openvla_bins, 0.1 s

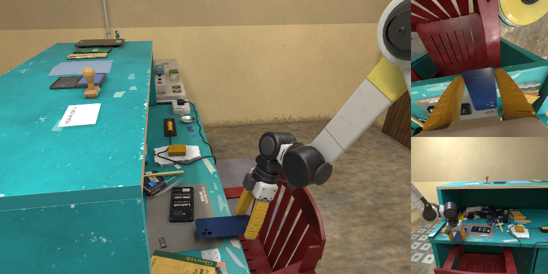R 111 248 849, -27 88 40, 17 45 -88, 74. Camera 638, 0 -89 -46

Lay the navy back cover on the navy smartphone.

127 127 129 128 126 127 165
